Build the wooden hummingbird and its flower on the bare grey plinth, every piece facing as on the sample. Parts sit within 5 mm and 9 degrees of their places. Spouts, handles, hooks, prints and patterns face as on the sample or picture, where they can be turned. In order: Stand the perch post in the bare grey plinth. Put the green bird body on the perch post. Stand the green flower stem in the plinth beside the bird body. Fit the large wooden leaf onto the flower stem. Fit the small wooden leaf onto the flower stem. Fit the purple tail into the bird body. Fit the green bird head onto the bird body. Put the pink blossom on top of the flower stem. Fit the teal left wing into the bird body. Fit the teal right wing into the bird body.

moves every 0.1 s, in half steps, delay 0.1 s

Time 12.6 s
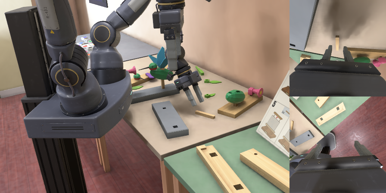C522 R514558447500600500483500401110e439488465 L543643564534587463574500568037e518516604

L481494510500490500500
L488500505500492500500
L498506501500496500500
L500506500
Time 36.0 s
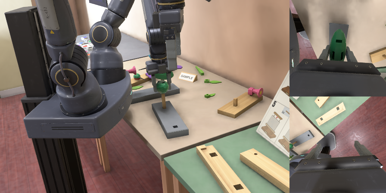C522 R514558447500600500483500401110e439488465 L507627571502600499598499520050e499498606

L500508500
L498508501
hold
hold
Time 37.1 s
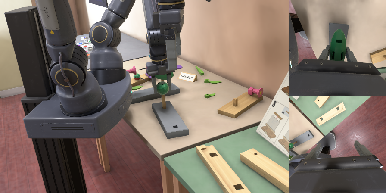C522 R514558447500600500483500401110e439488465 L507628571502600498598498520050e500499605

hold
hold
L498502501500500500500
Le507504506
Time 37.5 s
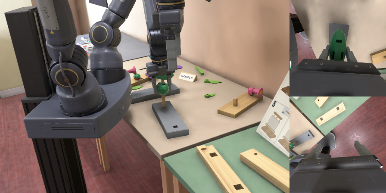C522 R514558447500600500483500401110e439488465 L507629571501600499598499519050e500499605

hold
hold
hold
L498504501
L500508502500502500500
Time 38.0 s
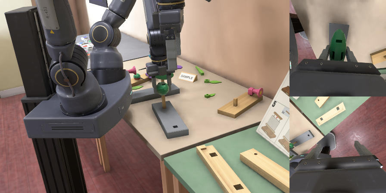C522 R514558447500600500483500401110e439488465 L507629571501600499598499519050e501500606

L500516502
L499522504
L499520504
L497514503500500502500
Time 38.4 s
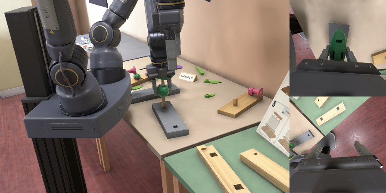C522 R514558447500600500483500401110e439488465 L507632571501600499598499519050e504501603

hold
hold
L500504502
L500502500500498500500
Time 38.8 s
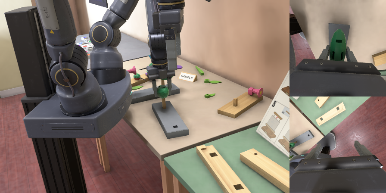C522 R514558447500600500483500401110e439488465 L507632571500600498598500518050e504502603

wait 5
L500502502500500500540
L500502502500500500540
L500500502500500500540
L500500502500500498540
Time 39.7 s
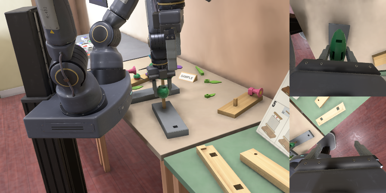C522 R514558447500600500483500401110e439488465 L507632571500600499598500519050e504502603

L500500502500500498540
L498498500500500500540
L498490500500500500533
L500476502
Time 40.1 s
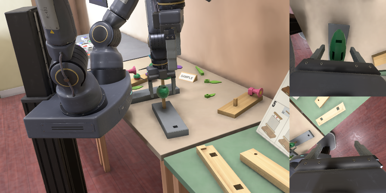C522 R514558447500600500483500401110e439488465 L507632571500600499598500519090e504502603

L500456502
L498440501
L497430503
L501422506
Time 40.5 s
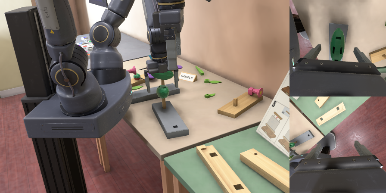C522 R514558447500600500483500401110e439488465 L507622571501600499598499519110e492496612

L507414522
L512414542
L521422567498500501500
L527434583
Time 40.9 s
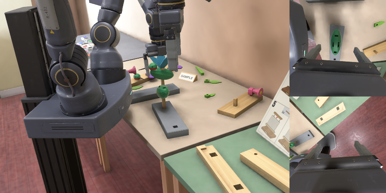C522 R514558447500600500483500401110e439488465 L509605577501600499598499519110e470490621

L532450596498500500500
L535462601496502499500
L534474605496502499500
L536480605496502499500
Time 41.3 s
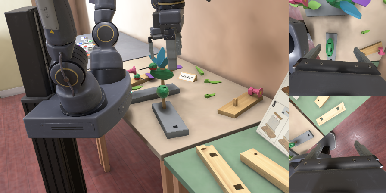C522 R514558447500600500483500401110e439488465 L516595597501600495598500519110e457488621

L534488605496502499500
L534496605494502499500
L536502607494502499500
L536506605494502499500
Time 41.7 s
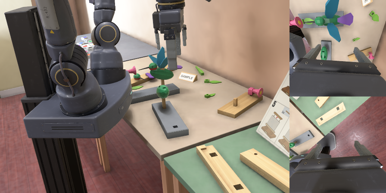C522 R514558447500600500483500401110e439488465 L524593619501600491598500518110e461489623

L535510603494502499500
L535514601494502499500
L535520601494502499500
L537524604494502499500
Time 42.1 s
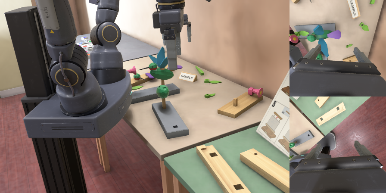C522 R514558447500600500483500401110e439488465 L532595641501599486599501516110e472494629

L534528599494502499500
L534532599493502496500
L532540596495502497500
L533546594494502499500
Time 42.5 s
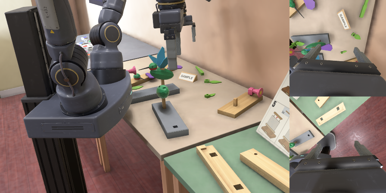C522 R514558447500600500483500401110e439488465 L540602662502598481599501515110e484505639

L534552588494502499500
L533556586494502499500
L530564579
L526574572497500497500
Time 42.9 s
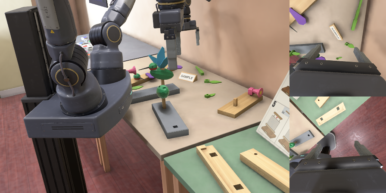C522 R514558447500600500483500401110e439488465 L547614681502597476599501513110e494523651

L524586561
L519590548499500498500
L515586530
L508576516
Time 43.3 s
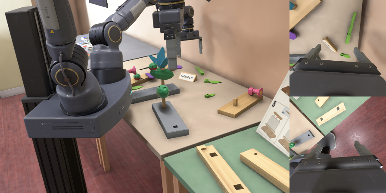C522 R514558447500600500483500401110e439488465 L552632693503596473599501513110e500546658

L505556505
L500536500
L500516500
hold
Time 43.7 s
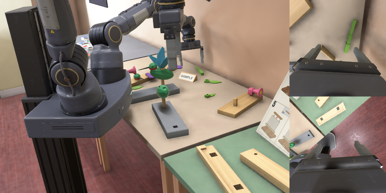C522 R514558447500600500483500401110e439488465 L553643695503596474599500513110e502553659

hold
hold
L499498498
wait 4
L497496497
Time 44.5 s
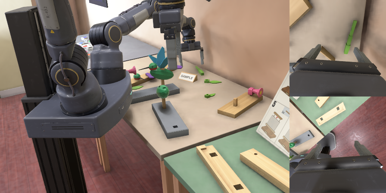C522 R514558447500600500483500401110e439488465 L553643695503597474599500513110e502554659

hold
L499496498
hold
hold
L499504496
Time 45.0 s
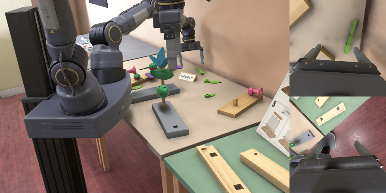C522 R514558447500600500483500401110e439488465 L553643695503597474599500513110e502553659

L499510494
L502522490
L503530488500502500500
L501532488
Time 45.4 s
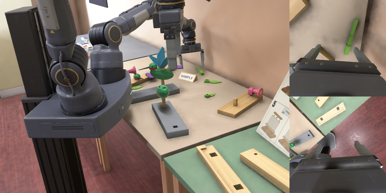C522 R514558447500600500483500401110e439488465 L554648693503596474599500512110e503556659

L500528490
L500522492
L499516494
hold
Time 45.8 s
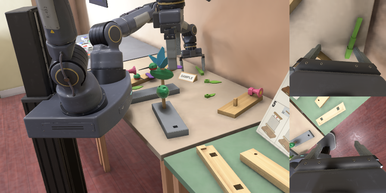C522 R514558447500600500483500401110e439488465 L554653691503596474599500512110e503559658

hold
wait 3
L498498500502500500460
L498498500502500500460
L499498498500500500460
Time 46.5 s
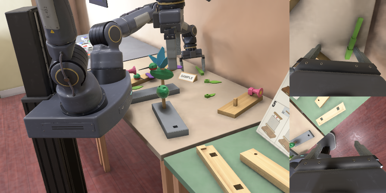C522 R514558447500600500483500401110e439488465 L554654692503597475599500512110e504559658

hold
hold
L498498500500500498460
L498498500500500500460
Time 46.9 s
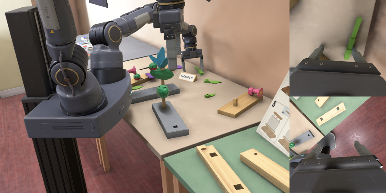C522 R514558447500600500483500401110e439488465 L554654691503597474599500512070e504559658

L496496499500500500460
L499498498500500500460
L498498500500500500460
hold
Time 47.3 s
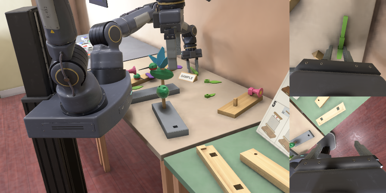C522 R514558447500600500483500401110e439488465 L554654691503597474599500512019e504559658

hold
L499492498
L499480498
L497458495
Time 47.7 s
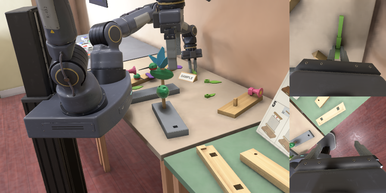C522 R514558447500600500483500401110e439488465 L554653691503597474599501512015e503558658

L498436493
L495414486
L493400476
L491396459
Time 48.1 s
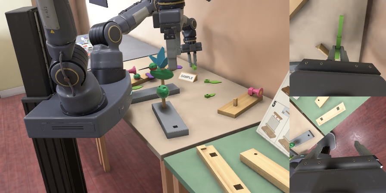C522 R514558447500600500483500401110e439488465 L554639690503597475599500512015e501543657

L489396444
L484406430
L482418420
L480430411499496504500
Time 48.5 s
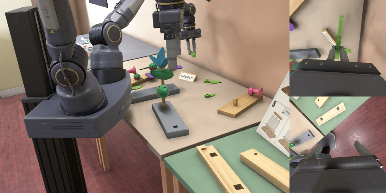C522 R514558447500600500483500401110e439488465 L551619678503597475599500512015e495522649

L476438402499490512500
L473450399501482523500
L472456393501476529500
L471464390502472533500
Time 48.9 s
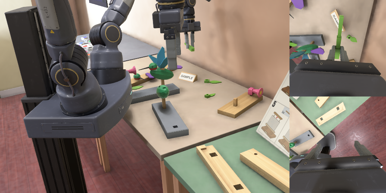C522 R514558447500600500483500401110e439488465 L547607657495597475597511522015e491508638

L469472392503470538500
L469478390507468541500
L469482388509468541500
L471486390511468542500
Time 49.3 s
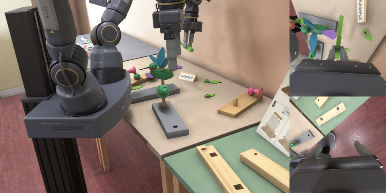C522 R514558447500600500483500401110e439488465 L541602634475594476584534543015e493503629

L470490396512468542500
L470496396516468543500
L471498398519468542500
L471500398519470542500
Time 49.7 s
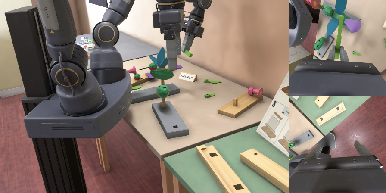C522 R514558447500600500483500401110e439488465 L535600612453585477559550564015e500504621

L472502405521472540500
L472506403523472542500
L474508403525472541500
L474510403526476539500
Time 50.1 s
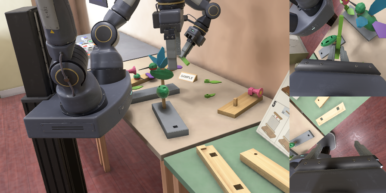C522 R514558447500600500483500401110e439488465 L529601591434572478529551581015e510509611

L473512399527478540500
L473518399529478540500
L475522399532480539500
L474526395532482539500
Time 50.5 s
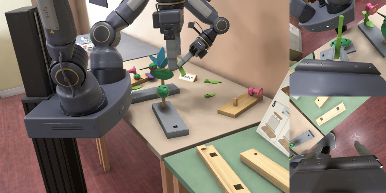C522 R514558447500600500483500401110e439488465 L524604570419555480501536593015e520518597

L474530395530484538500
L473536397529488534500
L475542399527490531500
L477550406523492526500
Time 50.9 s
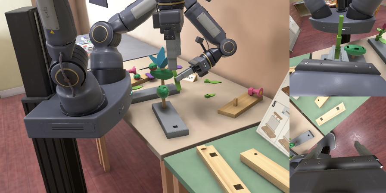C522 R514558447500600500483500401110e439488465 L519611548408536482486513598015e528533580

L480562413516494518500
L483570424510496511500
L486572445505498503500
L491562467e502558466
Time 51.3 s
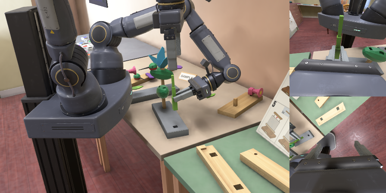C522 R514558447500600500483500401110e439488465 L515625530405526482482499598015e531550569

L496546485
L499526496
L500510502
hold
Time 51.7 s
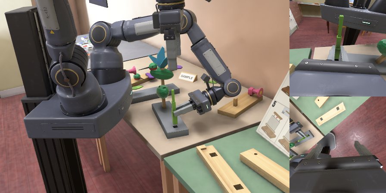C522 R514558447500600500483500401110e439488465 L514633527405526482481499598015e531556566

hold
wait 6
L499500504
hold
hold
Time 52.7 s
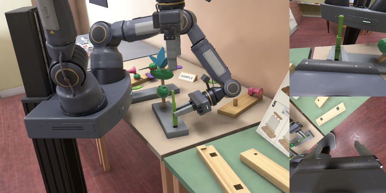C522 R514558447500600500483500401110e439488465 L514633527405526482481499598015e531556566

hold
L498504501
L498508501499500498500
L498512501
L498512501
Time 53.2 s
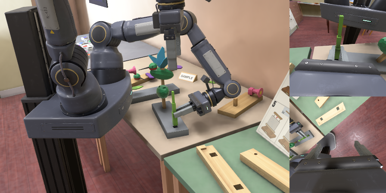C522 R514558447500600500483500401110e439488465 L514635527405527482481500598015e531557566

L498514501
L498512501
hold
hold
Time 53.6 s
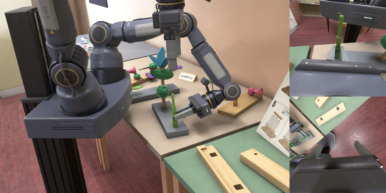C522 R514558447500600500483500401110e439488465 L514637527405527482481500598015e531559566

L499504504
hold
hold
hold
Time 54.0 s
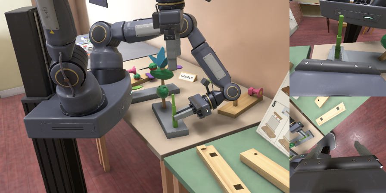C522 R514558447500600500483500401110e439488465 L514637527405526482481500598015e531559566

L498504501501500496500
L498506501
L498508501501500494500
L498512501501498494500
L498514501
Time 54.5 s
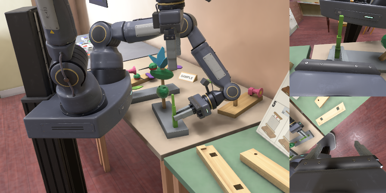C522 R514558447500600500483500401110e439488465 L514638527406528482481500598015e531559566

L498516501
hold
hold
hold
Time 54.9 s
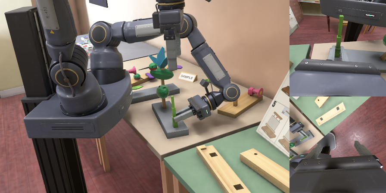C522 R514558447500600500483500401110e439488465 L514639527406528481481500598015e531559566

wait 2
L499510504
L499516504501502496500
L499522504
L500526502
L499526504
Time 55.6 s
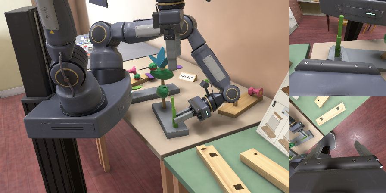C522 R514558447500600500483500401110e439488465 L514641527406528482481500598015e531562565

L499522504
hold
hold
L497516503
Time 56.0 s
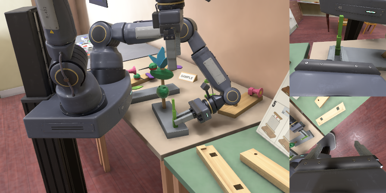C522 R514558447500600500483500401110e439487465 L514642527405527482482500598015e531564565

L497514503
L497512503501500494500
L498508501501500496500
L496506501
hold
L496504501
hold
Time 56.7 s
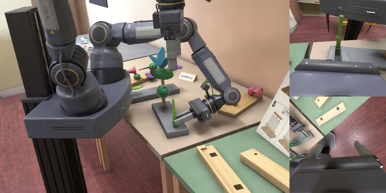C522 R514558447500600500483500401110e439488465 L514642527405527482482500598015e531563565

hold
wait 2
L498504501500500498532
L498502501
hold
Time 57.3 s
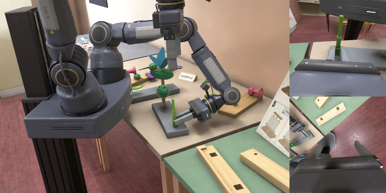C522 R514558447500600500483500401110e439488465 L514642527406528482482500598015e531563565

hold
L500498502
L505496503
L519490507
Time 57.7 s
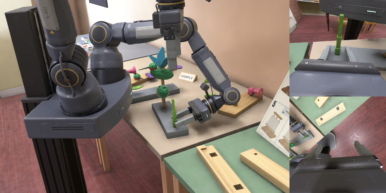C522 R514558447500600500483500401110e439488465 L514642527406528482482500598047e531563565

L534482512
L546464523
L548446538
L548434559505496497500
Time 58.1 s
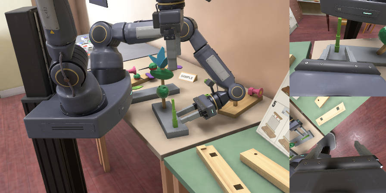C522 R514558447500600500483500401110e439488465 L522637531406529482482500598047e532560569

L541434576514494493500
L536442589526490488500
L529454591537484484500
L524468588544478480500
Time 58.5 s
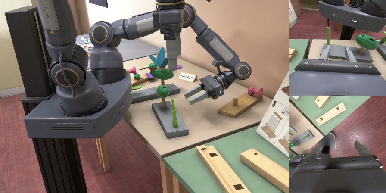C522 R514558447500600500483500401110e439488465 L531624546409537481475488596047e532544578

L521476583546476478500
L518482578544472478500e474430512
L519486575544470478500
L517490574543466475500
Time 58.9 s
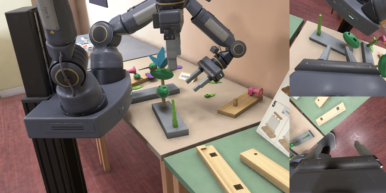C522 R514558447500600500483500401110e439487465 L536620564421557480453464581047e526529582

L516492570541466477500
L516494570539462476500
L516494570536460478500
L515496565532458477500
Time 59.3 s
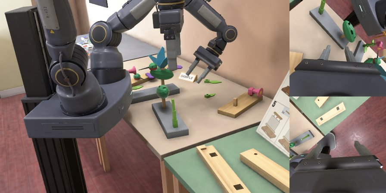C522 R514558447500600500483500401110e439487465 L540618578438575480428454553047e520518585

L517496566530456476500
L517498566528454478500
L517498568526452477500
L515500567522452477500
